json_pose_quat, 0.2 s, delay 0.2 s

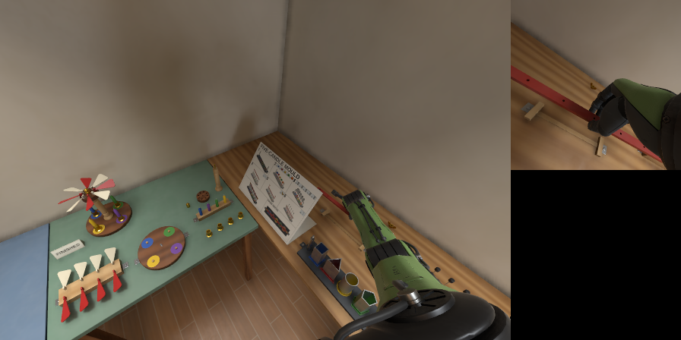R 448 -618 914, 0 -2 -100, 21 -98 2, 12, tips 15 33 124, 24 59 126, 7 60 125, -10 38 59. Base. Camera 129 -31 1680, 67 -27 -69, -37 -93 0
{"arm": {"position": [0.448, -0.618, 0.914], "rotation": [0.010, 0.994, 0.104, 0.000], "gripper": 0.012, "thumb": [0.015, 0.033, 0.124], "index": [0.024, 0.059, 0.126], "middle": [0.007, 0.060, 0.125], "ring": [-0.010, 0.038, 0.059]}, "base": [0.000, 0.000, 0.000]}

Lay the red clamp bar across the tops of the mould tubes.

{"arm": {"position": [0.376, -0.578, 0.917], "rotation": [0.033, 0.995, 0.092, 0.002], "gripper": 0.000, "thumb": [0.018, 0.061, 0.113], "index": [0.021, 0.045, 0.120], "middle": [0.005, 0.048, 0.119], "ring": [-0.010, 0.037, 0.058]}}
